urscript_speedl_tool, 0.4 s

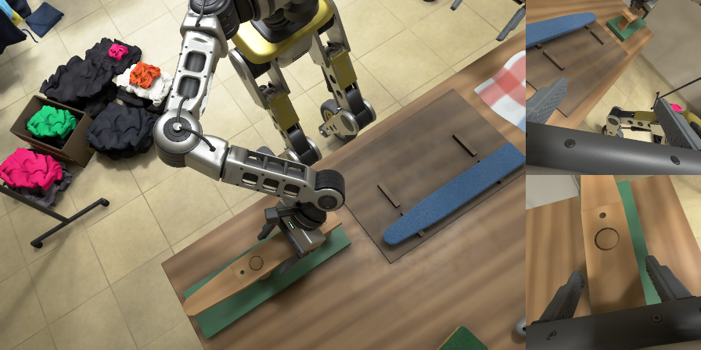R -117 895 202, -58 73 -36, -53 0 85, 78. L 351 784 668, -62 46 -64, -79 -35 51, 110. Base. Camera 998, -14 91 39, 99 16 0

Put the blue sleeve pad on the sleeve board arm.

speedl(in_tool([0.051, -0.005, -0.117, 0.10, 0.00, -0.10]), a=5) # right
rq_move(75) # right
speedl(in_tool([0.000, 0.000, 0.000, 0.00, 0.00, 0.00]), a=5) # left
rq_move(0) # left
set_base([0.000, 0.000, 0.000])
